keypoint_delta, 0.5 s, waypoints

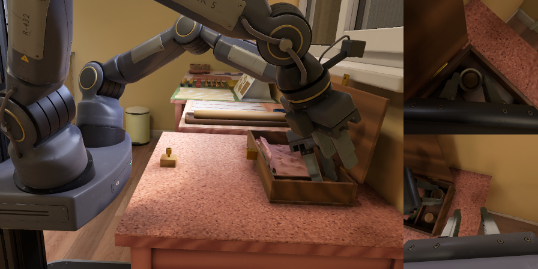R 229 166 477, 56 81 20, 33 0 -94, 37. L 276 272 617, 29 89 -36, -78 0 -63, 43. Base. Camera 314, 1 28 96, 100 -4 0

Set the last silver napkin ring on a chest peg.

L500490500488500491512500510 B500500500
